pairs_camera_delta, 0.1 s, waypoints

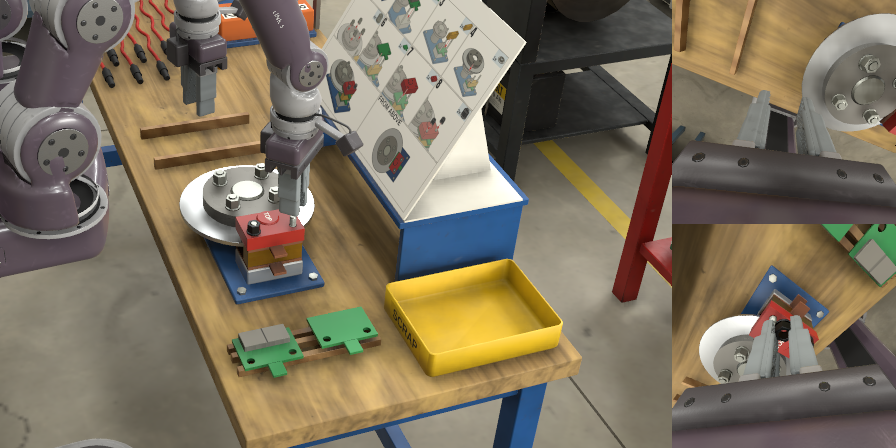R -61 -32 1594, -5 80 60, -37 54 -75, 16. L -216 -193 1762, -6 80 59, 58 51 -63, 32. Base. Camera 1070, 6 -81 -59

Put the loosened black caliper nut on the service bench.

R: position x=-1 y=+26 z=-17 rotation rx=-2.0 ry=+29.1 rz=+22.1 grip=-16 | L: position x=+0 y=+0 z=+1 rotation rx=-0.4 ry=-0.2 rz=-0.2 | base forward=+1 left=+0 turn_left=+0.0
